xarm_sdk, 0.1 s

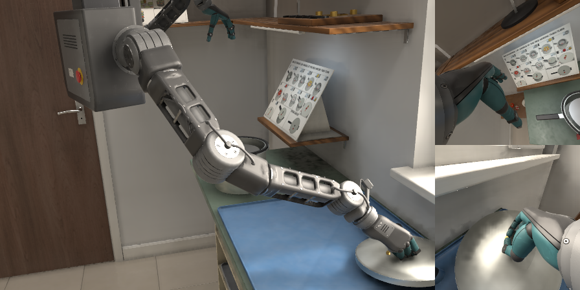R 517 -678 48, 55 4 -83, 5 -100 -2, 0, tips 17 38 107, 18 57 109, 7 45 62, -10 42 56. L 579 264 562, 0 0 -100, -100 0 0, 96, tips 15 12 123, 21 -106 124, 4 -106 125, -13 -107 122. Base. Camera -391 -1279 687, 49 82 -31, 85 -53 -6
right.set_servo_cartesian([516.7, -677.8, 48.4, -178.9, -33.8, 2.2])
right.set_gripper_position(0)
right.move_thumb(17.5, 37.7, 107.0)
right.move_index(18.4, 56.6, 108.6)
right.move_middle(6.5, 44.8, 62.4)
right.move_ring(-10.2, 42.3, 56.3)
left.set_servo_cartesian([578.7, 264.2, 562.5, 180.0, 0.0, -90.0])
left.set_gripper_position(850)
left.move_thumb(15.0, 12.0, 123.1)
left.move_index(21.1, -105.7, 124.2)
left.move_middle(4.0, -106.2, 125.3)
left.move_ring(-12.5, -106.9, 121.5)
base.move(0.0, 0.0, 0.0)

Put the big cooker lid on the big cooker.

right.set_servo_cartesian([517.4, -679.0, 50.4, -178.7, -33.9, 2.1])
right.set_gripper_position(3)
right.move_thumb(21.0, 58.5, 91.5)
right.move_index(23.4, 37.3, 92.7)
right.move_middle(6.6, 44.8, 62.3)
right.move_ring(-10.2, 42.4, 56.3)
left.set_servo_cartesian([579.0, 263.8, 562.3, 180.0, 0.0, -90.0])
base.move(-0.1, 0.1, 0.0)
